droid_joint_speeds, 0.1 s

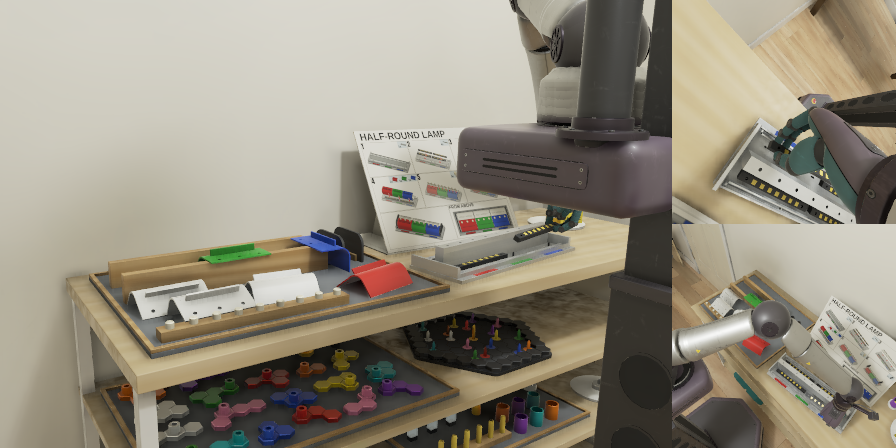R joints 36 71 -22 66 15 54 117, 435 -435 67, 41 9 -91, -90 -12 -42, 9, tips 15 35 124, 24 58 125, 7 59 125, -10 43 56, -22 42 51. Torso joints 770. Base. Camera -451 732 369, 82 -53 -22, -54 -84 1

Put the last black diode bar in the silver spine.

[0.01, 0.09, 0.01, -0.06, 0.02, -0.03, 0.01, 1.00, 0.000, 0.000, 0.000, 0.000, 0.000, 0.000, 0.000, 0.000, 0.000, 0.000, 0.000, 0.000, 0.000, 0.000, 0.000, 0.000, 0.000, 0.000, 0.00]
